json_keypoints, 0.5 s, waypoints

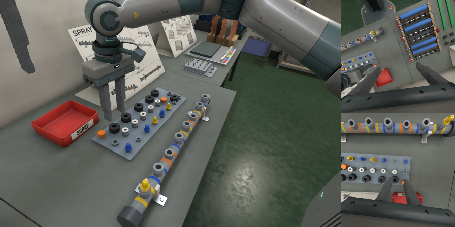R 629 -28 104, -1 0 -100, -10 100 0, 40. L 594 222 319, 0 0 -100, 0 100 0, 128. Base. Camera 243 244 470, 45 -65 -61, -77 -63 10
{"right": {"points": [630.4, -28.5, 224.3, 631.8, -57.9, 104.2, 626.1, 1.4, 104.4]}, "left": {"points": [594.1, 222.0, 438.8, 593.8, 295.9, 318.8, 593.9, 147.9, 318.8]}, "base": [0.0, 0.0, 0.000]}

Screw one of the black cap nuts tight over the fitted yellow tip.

{"right": {"points": [651.4, -38.9, 176.4, 653.3, -68.0, 56.3, 649.6, -8.6, 56.6]}, "left": {"points": [594.3, 221.8, 439.0, 593.9, 295.9, 319.1, 594.0, 147.9, 319.0]}}
